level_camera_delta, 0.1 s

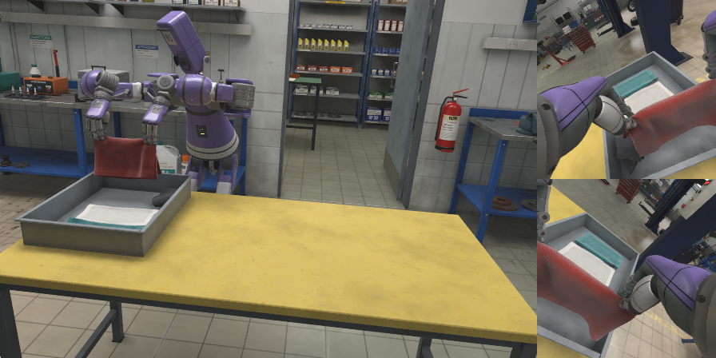R -615 407 1541, -2 100 0, -10 0 -99, 2, tips 13 34 125, 21 50 126, 5 51 126, -13 49 122. L -433 407 1521, -16 99 2, 10 0 100, 0, tips 19 -34 124, 21 -51 126, 3 -48 125, -13 -47 121. Base. Camera 1453, 2 33 94, 100 -5 0

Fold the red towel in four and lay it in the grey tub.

R506540519500500500498t509545475i496473485m500484491r500499499 L507540520500500500501t502456475i496529484m502512493r500500500 B500500500
